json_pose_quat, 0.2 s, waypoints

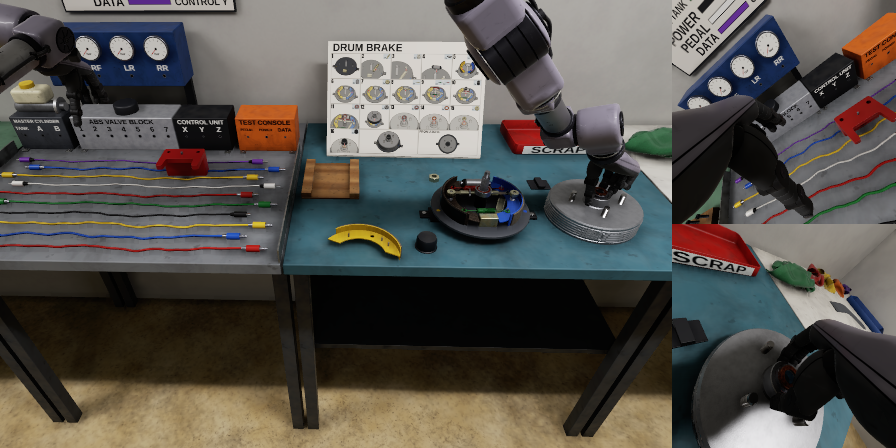R 231 -786 59, -3 -2 -100, 50 -87 1, 40, tips 10 18 124, 23 72 125, 5 74 126, -12 43 56, -28 40 51. L 334 329 220, 0 0 -100, -100 0 0, 96, tips 15 12 123, 26 -105 124, 5 -106 125, -16 -106 122, -40 -102 103. Base. Camera -588 -223 635, 78 1 -63, 1 -100 -1
{"right": {"position": [0.231, -0.786, 0.059], "rotation": [0.007, 0.966, 0.260, -0.017], "gripper": 0.040, "thumb": [0.010, 0.018, 0.124], "index": [0.023, 0.072, 0.125], "middle": [0.005, 0.074, 0.126], "ring": [-0.012, 0.043, 0.056], "little": [-0.028, 0.040, 0.051]}, "left": {"position": [0.334, 0.329, 0.220], "rotation": [0.000, -0.707, 0.707, 0.000], "gripper": 0.096, "thumb": [0.015, 0.012, 0.123], "index": [0.026, -0.105, 0.124], "middle": [0.005, -0.106, 0.125], "ring": [-0.016, -0.106, 0.122], "little": [-0.040, -0.102, 0.103]}, "base": [0.000, 0.000, 0.000]}

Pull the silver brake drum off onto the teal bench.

{"right": {"position": [0.231, -0.786, 0.056], "gripper": 0.027, "thumb": [0.012, 0.027, 0.123], "index": [0.022, 0.068, 0.125], "middle": [0.005, 0.070, 0.125], "ring": [-0.012, 0.043, 0.055], "little": [-0.028, 0.041, 0.051]}, "left": {"position": [0.335, 0.328, 0.221]}}
